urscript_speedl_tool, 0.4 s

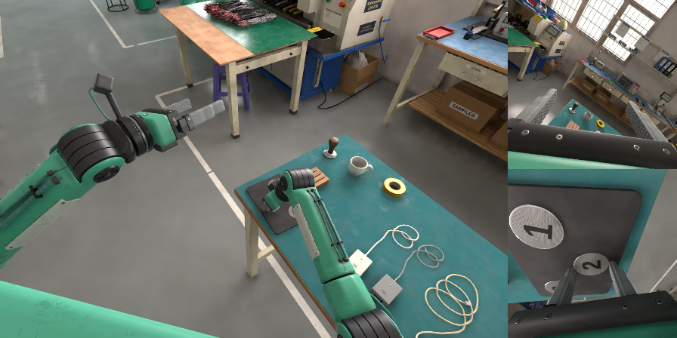R 59 731 502, -27 91 31, -75 0 -66, 52. L -106 306 439, 70 7 71, 68 -39 -62, 110. Camera 752, 0 75 67, 100 0 0

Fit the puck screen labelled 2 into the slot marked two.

speedl(in_tool([-0.030, -0.011, -0.066, 0.10, 0.01, -0.26]), a=5) # right
rq_move(148) # right
speedl(in_tool([0.000, 0.000, 0.000, 0.00, 0.00, 0.00]), a=5) # left
rq_move(0) # left
